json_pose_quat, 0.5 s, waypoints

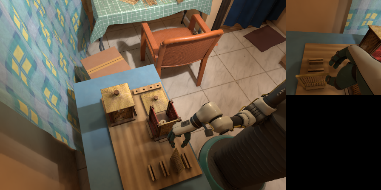R 574 -196 220, 23 37 -90, 85 -52 0, 27, tips 16 26 125, 24 67 126, 6 67 125, -10 40 66, -22 39 60. Base. Camera 844 -23 1100, -23 -47 -85, -91 42 1
{"arm": {"position": [0.574, -0.196, 0.220], "rotation": [0.109, -0.850, -0.476, -0.198], "gripper": 0.027, "thumb": [0.016, 0.026, 0.125], "index": [0.024, 0.067, 0.126], "middle": [0.006, 0.067, 0.125], "ring": [-0.010, 0.040, 0.066], "little": [-0.022, 0.039, 0.060]}, "base": [0.000, 0.000, 0.000]}

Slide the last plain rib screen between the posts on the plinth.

{"arm": {"position": [0.585, -0.150, 0.204], "rotation": [0.147, -0.730, -0.646, -0.166], "gripper": 0.026, "ring": [-0.010, 0.041, 0.065], "little": [-0.021, 0.040, 0.059]}}
